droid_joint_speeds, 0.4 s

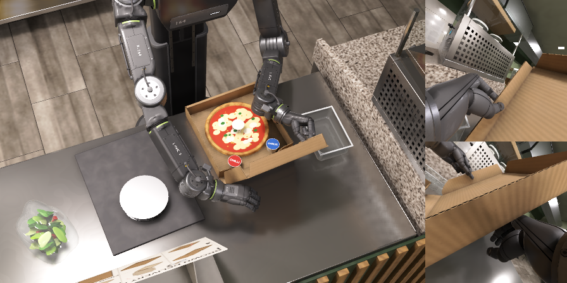R joints 68 11 -84 23 -22 47 83, 702 -43 82, 24 47 -85, 39 76 53, 12, tips 13 27 105, 18 52 106, 4 52 105, -10 52 103, -23 54 92. L joints 16 12 -32 99 -64 -64 138, 612 181 157, 97 -8 -25, -16 -93 -34, 0, tips 14 -33 103, 14 -44 106, 5 -38 52, -9 -36 47, -18 -35 43. Torso joints 833. Base. Camera 1406 -475 1736, -48 20 -85, 36 93 2

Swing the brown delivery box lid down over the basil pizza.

[-0.01, 0.08, 0.00, 0.18, -0.04, -0.10, 0.06, 0.85, 0.000, 0.000, 0.000, 0.000, 0.000, 0.000, 0.000, 0.000, 0.000, 0.000, 0.000, 0.000, 0.000, 0.000, 0.000, 0.00, 0.01, 0.00, 0.00, 0.00, 0.00, 0.01, 1.00, 0.000, 0.000, 0.000, 0.000, 0.000, 0.000, 0.000, 0.000, 0.000, 0.000, 0.000, 0.000, 0.000, 0.000, 0.000, 0.000, 0.000, 0.000, 0.000]
